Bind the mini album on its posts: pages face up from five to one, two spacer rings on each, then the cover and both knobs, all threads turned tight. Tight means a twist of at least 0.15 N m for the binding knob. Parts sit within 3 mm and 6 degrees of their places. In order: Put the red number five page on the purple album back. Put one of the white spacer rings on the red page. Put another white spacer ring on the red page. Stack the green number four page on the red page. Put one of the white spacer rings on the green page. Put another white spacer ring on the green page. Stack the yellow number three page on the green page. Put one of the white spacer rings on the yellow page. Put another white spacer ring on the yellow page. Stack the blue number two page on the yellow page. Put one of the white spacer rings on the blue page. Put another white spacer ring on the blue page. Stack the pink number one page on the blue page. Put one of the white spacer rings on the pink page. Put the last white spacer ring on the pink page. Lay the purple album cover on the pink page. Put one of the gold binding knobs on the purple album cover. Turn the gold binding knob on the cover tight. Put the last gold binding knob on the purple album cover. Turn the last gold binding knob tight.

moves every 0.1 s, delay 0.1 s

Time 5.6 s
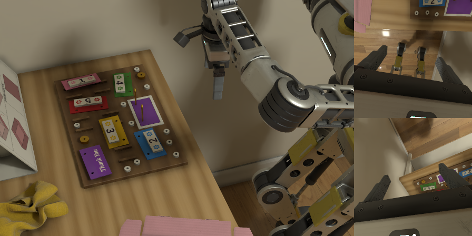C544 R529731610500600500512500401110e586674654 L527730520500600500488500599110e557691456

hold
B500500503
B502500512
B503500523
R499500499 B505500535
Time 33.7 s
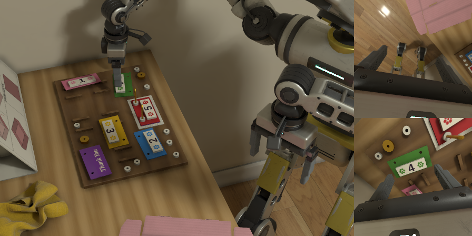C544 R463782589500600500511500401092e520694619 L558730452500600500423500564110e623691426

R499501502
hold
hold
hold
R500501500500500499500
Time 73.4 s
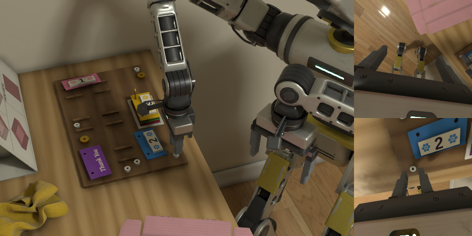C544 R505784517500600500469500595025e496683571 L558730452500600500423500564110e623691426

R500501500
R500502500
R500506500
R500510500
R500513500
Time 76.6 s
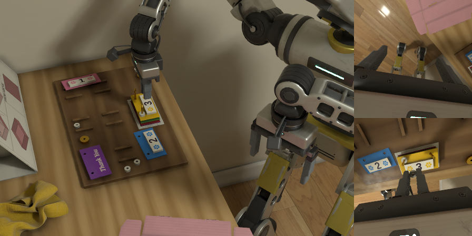C544 R482772559500600500469501595015e519680610 L558730452500600500423500564110e623691426

R493500512
hold
R499500502
hold
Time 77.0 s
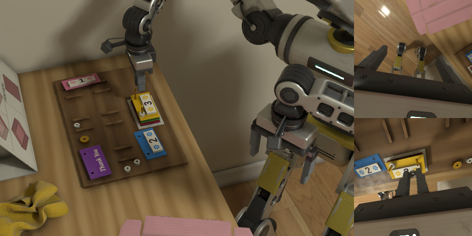C544 R480772564500600500469500595015e520680611 L558730452500600500423500563110e623691426

hold
hold
R498501501
R496502502
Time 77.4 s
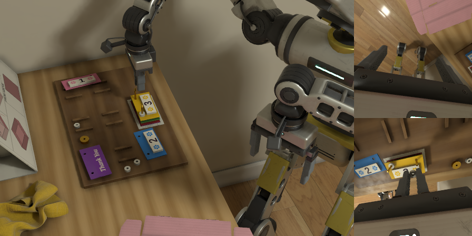C544 R479773565500600500469500595015e520680611 L558730452500600500423500564110e623691426

R493503504
R491504505
R493504504
R496504501
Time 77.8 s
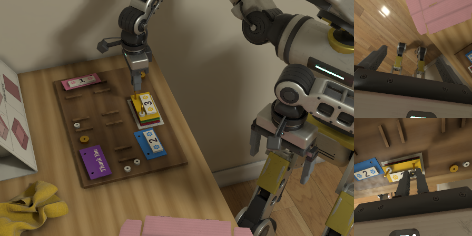C544 R476774566500600500469500595015e518681611 L558730452500600500423500564110e623691426

R499503500
R500503500
R500504500
R500506500
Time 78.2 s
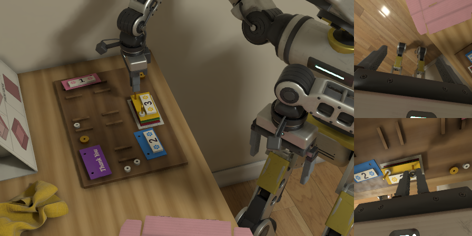C544 R476776566500600500469500595015e518682611 L558730452500600500423500564110e623691426

R500510500
R500514500
R500517500
R500518500
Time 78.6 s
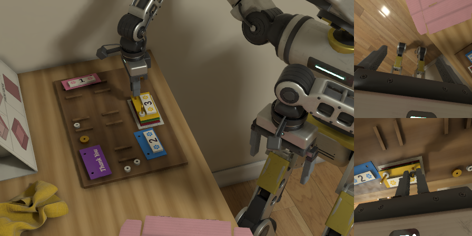C544 R476782566500600500469500595015e515684610 L558730452500600500423500564110e623691426

R500513500
R500507500500500500510
R500503500
hold
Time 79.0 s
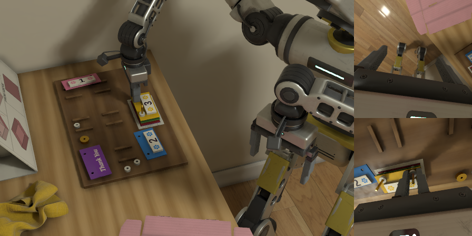C544 R476785566500600500469500595025e513686610 L558730452500600500423500564110e623691426

hold
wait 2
R500495500
R500488500
R500476499
